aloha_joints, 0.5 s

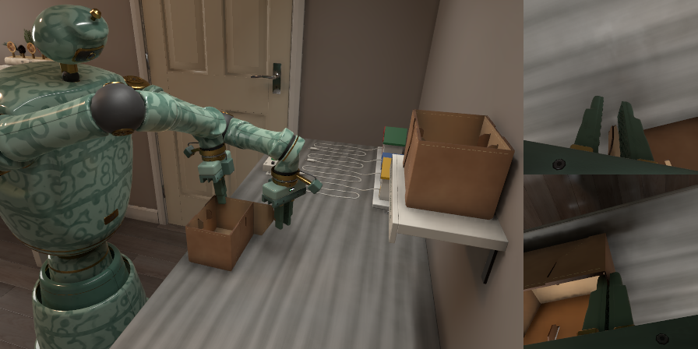R joints 125 -6 -114 90 -99 78 -112, 472 82 99, 16 -1 -99, 0 100 -1, 1. L joints 89 3 -62 48 103 -124 -128, 648 70 69, -1 0 -100, -50 -87 0, 18. Torso joints 217. Base. Camera 850 -725 606, -28 85 -44, 95 32 1
[1.548, 0.050, -1.081, 0.842, 1.805, -2.156, -2.232, 0.16, 2.178, -0.110, -1.988, 1.566, -1.722, 1.358, -1.950, 0.01, 0.217, 0.000, 0.000, 0.000]

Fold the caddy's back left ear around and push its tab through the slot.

[1.508, 0.115, -1.103, 0.946, 1.798, -2.133, -1.893, 0.16, 2.177, -0.110, -1.988, 1.565, -1.721, 1.358, -1.951, 0.00, 0.217, 0.000, 0.000, 0.000]
